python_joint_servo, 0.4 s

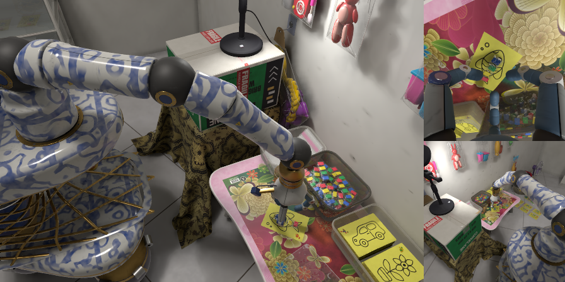R joints 33 85 9 48 -13 44 -67, 599 -303 302, 6 -4 -100, 73 69 2, 44, tips 0 -30 133, 26 15 132, -26 15 133. Torso joints 188. Camera 257 -671 1089, 22 65 -72, 94 -35 -3
arm.servo_j([0.578, 1.480, 0.161, 0.837, -0.231, 0.771, -1.162])
arm.gripper.move(0.044)
arm.move_thumb(0.000, -0.030, 0.133)
arm.move_index(0.026, 0.015, 0.132)
arm.move_middle(-0.026, 0.015, 0.133)
torso.move(0.188)

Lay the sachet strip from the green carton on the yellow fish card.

arm.servo_j([0.596, 1.245, 0.159, 1.124, -0.229, 0.727, -1.136])
arm.move_index(0.027, 0.015, 0.132)
